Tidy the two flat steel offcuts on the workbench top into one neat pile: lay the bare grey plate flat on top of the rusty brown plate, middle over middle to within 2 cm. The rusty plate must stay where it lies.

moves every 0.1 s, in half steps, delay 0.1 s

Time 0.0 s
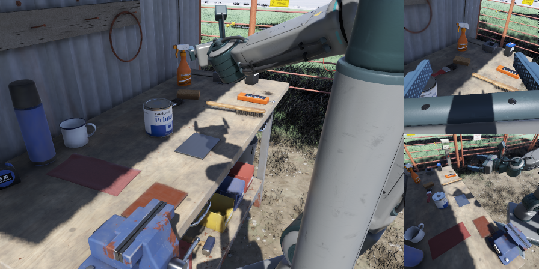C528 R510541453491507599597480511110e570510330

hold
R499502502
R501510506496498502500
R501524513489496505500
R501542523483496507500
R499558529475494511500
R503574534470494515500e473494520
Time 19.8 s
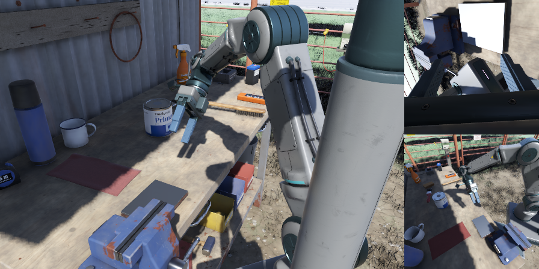C528 R487597428467567434532574560075e535523391

hold
R500500500
hold
hold
hold
hold
R500500500
done
